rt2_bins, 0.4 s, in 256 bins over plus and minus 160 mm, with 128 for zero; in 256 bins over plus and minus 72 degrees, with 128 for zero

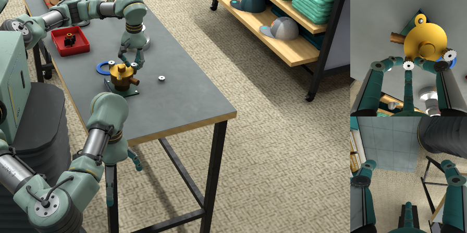R 386 -235 190, 0 0 -100, 0 100 0, 142, tips 0 -82 147, 71 41 147, -71 41 147. L 421 437 107, 0 1 -100, -99 -12 0, 27, tips 0 22 147, 19 -11 147, -19 -11 146. Base. Camera 478 -1132 1162, 6 76 -64, 100 -3 5

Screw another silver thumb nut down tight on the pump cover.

0 128 128 128 128 128 128 0 128 128 128 128 128 128 128 128 128 128 128 127 128 128 106 242 128 125 128 125 130 128 131 131 128 128 128 128
